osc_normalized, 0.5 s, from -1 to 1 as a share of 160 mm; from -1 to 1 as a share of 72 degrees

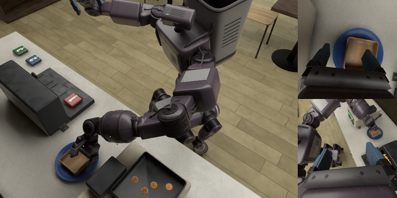R 551 -88 1401, -16 80 -57, 98 20 1, 94. L 783 339 960, 53 30 -80, 49 -87 0, 88. Camera 699 842 1879, -27 -59 -76, -91 41 1

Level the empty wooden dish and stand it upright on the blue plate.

[0.000, 0.000, 0.000, 0.000, 0.000, 0.000, -1.00, -0.228, -0.125, 0.308, 0.000, 0.000, 0.000, -1.00]
